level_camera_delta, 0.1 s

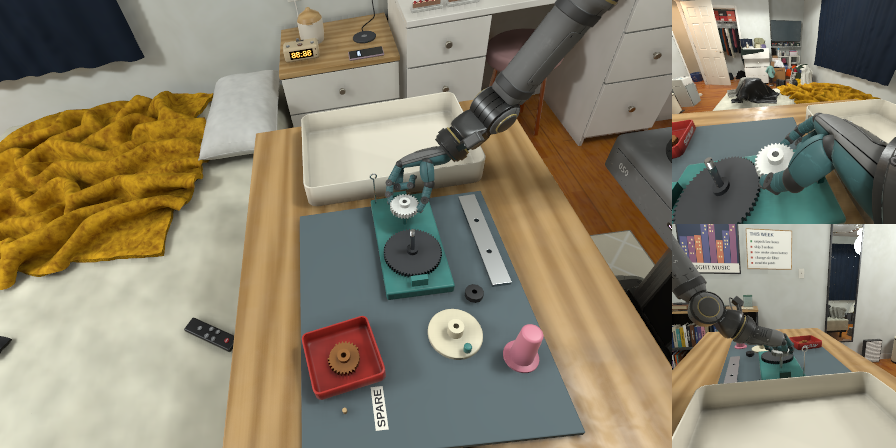R 51 548 517, -33 70 -63, -89 -2 45, 29, tips 13 9 105, 12 65 105, 5 38 53. Base. Camera 634, -10 75 66, 99 14 0

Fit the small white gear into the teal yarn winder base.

R500504501500500500485t501518498i502482496m500500500 B500500500
